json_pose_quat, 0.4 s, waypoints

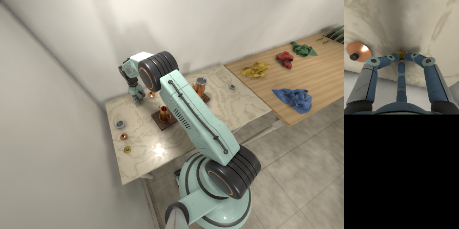R 615 178 32, -1 0 -100, 16 99 0, 16, tips 0 -16 146, 14 8 147, -14 8 147. Base. Camera 30 181 701, 47 -22 -86, -42 -91 0
{"arm": {"position": [0.615, 0.178, 0.032], "rotation": [0.004, -0.082, -0.997, -0.001], "gripper": 0.016, "thumb": [0.000, -0.016, 0.146], "index": [0.014, 0.008, 0.147], "middle": [-0.014, 0.008, 0.147]}, "base": [0.000, 0.000, 0.000]}

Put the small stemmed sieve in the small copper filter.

{"arm": {"gripper": 0.002, "thumb": [0.000, -0.009, 0.146], "index": [0.007, 0.005, 0.147], "middle": [-0.007, 0.004, 0.147]}}
